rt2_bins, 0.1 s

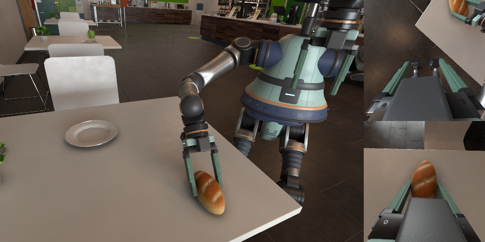R 657 -215 21, 49 41 -77, 64 -77 0, 65. L 474 -11 285, 0 0 -100, 0 -100 0, 80. Camera 1077 -166 449, -84 -26 -48, -33 94 6

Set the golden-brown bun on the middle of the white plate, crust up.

0 128 128 128 128 128 127 63 128 128 128 128 128 128 0
